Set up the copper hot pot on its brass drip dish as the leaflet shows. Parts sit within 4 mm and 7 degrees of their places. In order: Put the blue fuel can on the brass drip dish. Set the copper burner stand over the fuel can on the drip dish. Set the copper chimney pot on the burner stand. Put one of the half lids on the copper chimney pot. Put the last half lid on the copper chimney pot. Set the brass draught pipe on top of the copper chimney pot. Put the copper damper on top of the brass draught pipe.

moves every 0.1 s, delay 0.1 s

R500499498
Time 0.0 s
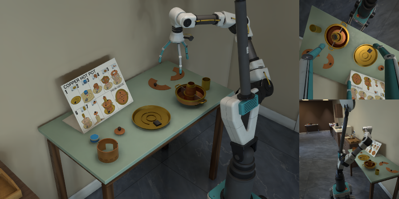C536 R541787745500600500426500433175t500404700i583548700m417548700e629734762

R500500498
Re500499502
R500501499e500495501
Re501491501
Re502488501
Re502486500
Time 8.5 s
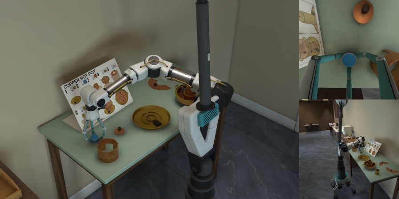C536 R427859664500600500529500404048t500469700i526515699m474515699e509768703

R501494500t500521493i473484490m527484490e499495497
R502484500t500520494i474484491m526485491e501490498
R509473505500498500500
R522464512500496500500i474484491
R537463523500493500500t500518495
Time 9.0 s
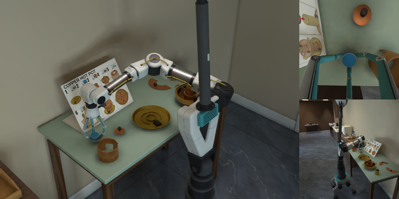C536 R429853665500600500531500405045t500472698i525515699m476515699e512763705

R549468530500491500500
R556477535500489499500e543477552
R560485537500489499500e546481550
R561490538500488499500e549484548
R562495537500488499500e553490548
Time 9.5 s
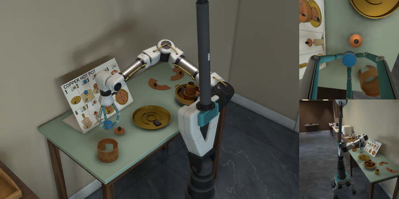C536 R451844679500600500544500410045t500471698i525515699m476514699e529753725

R562498538500488499500e553495545
R562499537500489499500e557497543
R562501537500489499500e558501540
R561502538500488499500e560501536
R561503537500488499500
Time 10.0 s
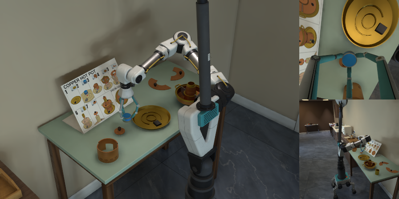C536 R476844695500600500558500418045t500471698i525515699m476514699e553751742

R561504537500488499500
R561507537501489499500
R559510536501489499500e566514524
R551514531501490500500e559513518
R539518523500492500500m526486491e545515513
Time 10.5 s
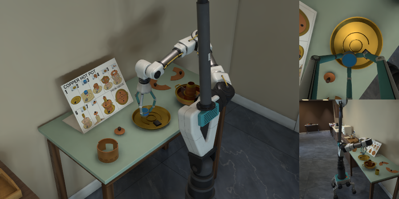C536 R500847711500600500570500429045t500471698i525515699m476514699e579756753

R524518513
R512515505500498499500
R504508501
hold
hold
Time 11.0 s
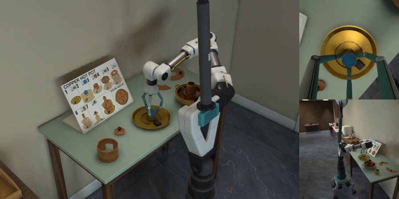C536 R506853714500600500573500432045t500472698i525515699m476515699e585759756

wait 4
R499498499
hold
hold
R499499498
hold
hold
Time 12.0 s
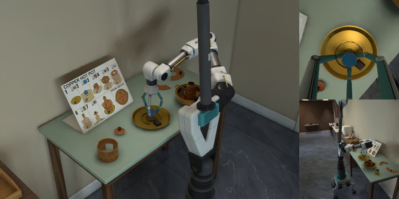C536 R506853714500600500573500432045t500472698i525515699m476515699e585759755

R499504498499500499500
R499509498
R499513498498500499500
R499514498t500513497i479488494m520489494
R500510498t500504499i493496498m507496498
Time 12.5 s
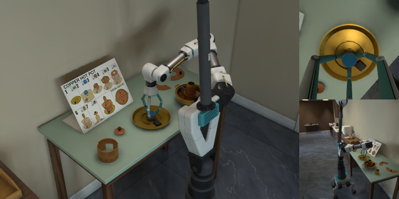C536 R506857714501600498573498432045t500471698i525515699m476515699e584761756

Rt500499500i501500500m499500500
R500502499t500499500i501501500m499501500
R500500499t500499500i501501500m499501500
Rt500498500i502501500m498501500
Rt500494500i505502500m494503500
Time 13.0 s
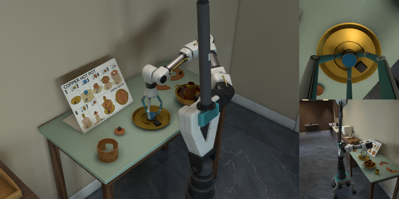C536 R506859714501600498573498432050t500469698i528517699m474516699e583763756

hold
Rt500496501
R500494498
R500486498
R497477494501498500500
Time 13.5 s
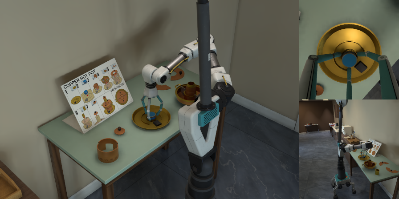C536 R505857714501600498573498432061t500463699i532518699m468519699e584762756

R491473486501495500500e491484494
R481474473501491500500t500494500i505503500m494503500e475481490
R471476460500487500500t500488500i510506500m490505500e459483486
R464480450500484500500t500484500i514508500m486508500e449484482
R461482445500481500500t500483500i515509500m485508500
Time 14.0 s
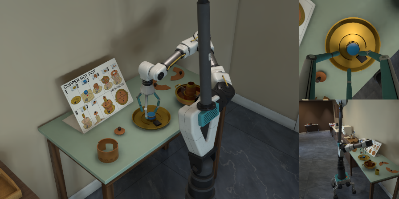C536 R498848704501600499581498442083t500451699i541524699m459524699e572755752

R460485442500480500500t500483500i515509500m485509500
R460487441500480501500t500483500i515509500m485509500e443494473
R459488441500480501500i511506500m489506500e444496470
R459489442500480501500e447497468
R459490442500480501500e447499464
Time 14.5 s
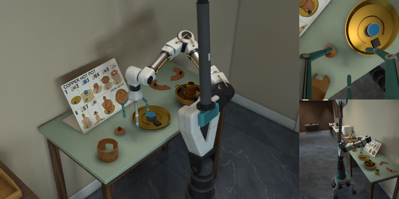C536 R481843681501600500594499466129t500429700i561535699m439535699e548751740

R459491442500481501500e450502463
R459491441500481501500e451503459
R459491441500480501500e454504457
R459492441500480501500e454508454
R459492442500480501500e457507451
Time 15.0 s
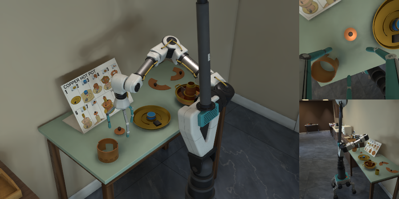C536 R464839658501600500600499494129t500429700i562535699m438535699e527752722

R461494443500481501500e460510451
R462496446500482501500e464511451
R468500454500484501500e471512458
R476505465500488501500e479511468
R486507478
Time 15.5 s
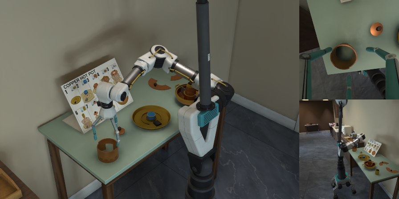C536 R450838638500600500598499518130t500429700i562535699m438535699e513756703

R494507489
R498505496
R500502499
R501500499500499500500
R501499499
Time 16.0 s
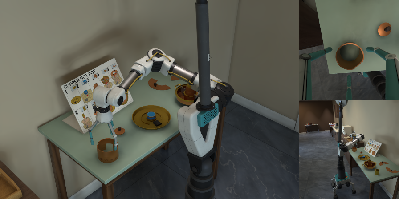C536 R448841635500600500598500520130t500429700i562535699m438535699e511757700

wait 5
R501500500
hold
hold
R502507500
R503516500t500503500i497499500m503499500
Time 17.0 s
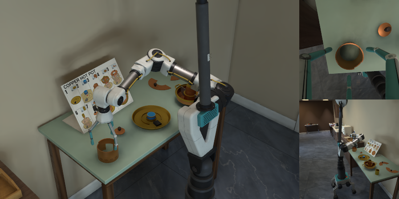C536 R448841635500600500598500521130t500429700i562535699m438535699e511758701

R503524500t500505500i495498500m505497500
R502527499t500505500i495497500
R502522499t500505500i496497500m505497500
R501514499t500505500i496497500m505497500e499506501
Rt500505500i495497500m505497500
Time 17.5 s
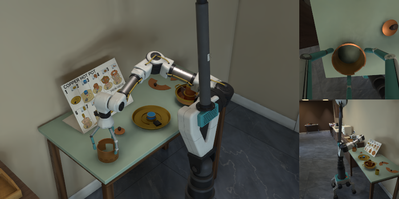C536 R449850635500600500598500521114t500436699i555532699m445531699e510762702

Rt500505500i495497500m505497500
Rt500505500i495497500m505497500
R501500499t500505500i495497500m505497500
Rt500501500i498499500m502499500
Rt500510500i488493500m513493500
Rt500519499i477487498m524486498
R501498499500501500500t500526498i469482496m531482496
R502492501500502500500
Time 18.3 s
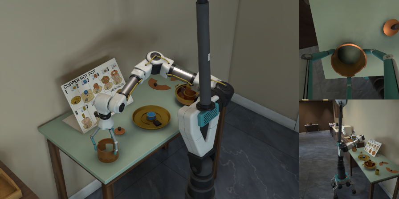C536 R449851635500600500598500521103t500441699i550528699m450529699e510762702

R504485503500504500500
R507480509500509501500
R512479516500515501500m530481496
R517480522500520500500e516483520
R519482526500523500500e519482524
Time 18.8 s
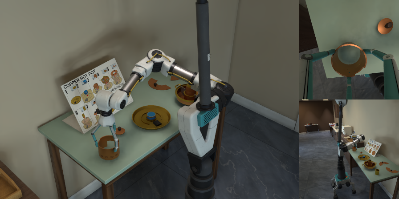C536 R451846639500600500600500510102t500442699i549529699m450529699e514758706

R521485526500525499500e522482524
R521487527500525500500e522483524
R522488527500525499500
R521489528500525500500
R521489527500526500500
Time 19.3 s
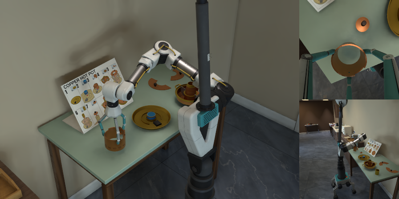C536 R459841650500600500597500476102t500442699i549529699m450529699e523751716

R521490527500526500500
R521491527500526499500e525487521
R521491527500525499500e525488520
R521491527500525499500e526487519
R521492526501525500500e526488518
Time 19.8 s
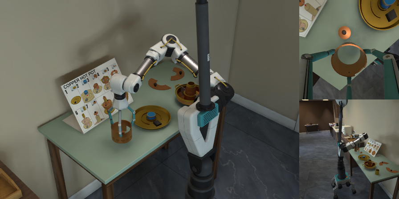C536 R468838661500600500582500443102t500442699i549529699m450529699e533746725

R520492527501525500500e526489517
R520492526501525500500e528489517
R521492527500526499500e529490517
R521492527500526500500e530491517
R521492526500526500500e530491516
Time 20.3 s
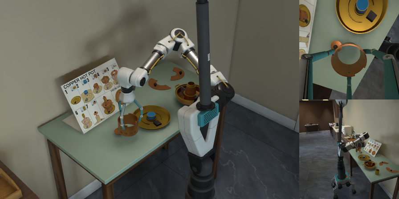C536 R476835673500600500557500417102t500442699i549529699m450529699e545741732

R520492526500525500500e530492515
R520493526500525499500e530491513
R520493526500525499500
R520494527501526500500
R521494527501526500500
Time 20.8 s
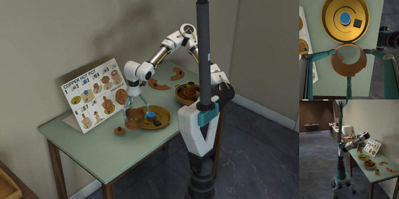C536 R484833684501600499524499403102t500442699i549529699m450529699e557737737

R521495527501526500500
R521496526500525500500e532496511
R520496526500525500500e531496509
R521497526500525500500e531496508
R521498526500525500500e531498508
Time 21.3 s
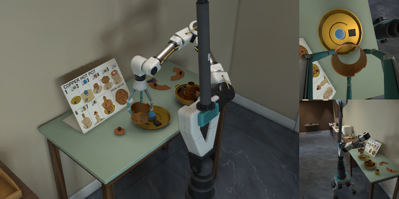C536 R493832696500600500488500401102t500442699i549529699m450529699e570735741

R520499527501525500500
R520502526501525500500
R520504526501526499500
R520509526500525499500
R519514525500524500500e525508509
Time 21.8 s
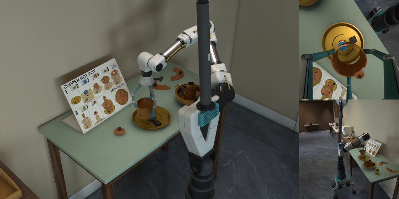C536 R501834707500600500454500411102t500442699i549529699m450529699e582736744

R516521520500519500500e519510509
R511526513501513500500e509511508
R506522505501507500500e502510506
R502514501e500507504
Re501503502
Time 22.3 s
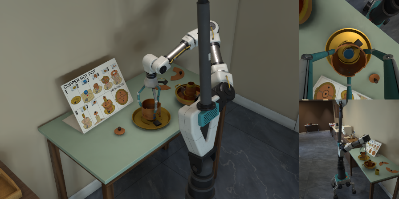C536 R506843714500600500436500423102t500442699i549529699m450529699e585739747

hold
R500499499500500500500
hold
R500498499
hold
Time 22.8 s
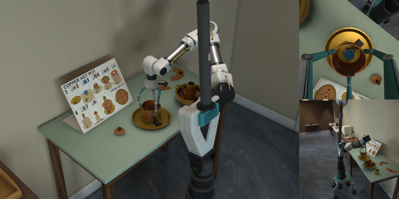C536 R506844714500600500435500424102t500442699i549529699m450529699e585740747

hold
hold
R500497498
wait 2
R500502497
R500508497
R500513498
R500515498t500518499i477486498m523486498
